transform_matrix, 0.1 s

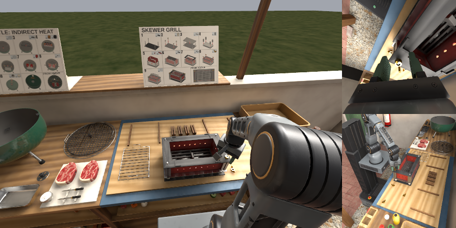R 359 -129 171, 0 0 -100, 71 70 0, 46. Base. Camera 26 158 718, 77 -7 -63, -9 -100 0
matrix: -0.699 0.715 -0.003 0.359 0.715 0.699 -0.001 -0.129 0.001 -0.003 -1.000 0.171; gripper: 0.046
base: 0.000 0.000 0.000

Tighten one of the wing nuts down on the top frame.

matrix: -0.700 0.714 -0.002 0.358 0.714 0.700 -0.001 -0.100 0.001 -0.002 -1.000 0.177
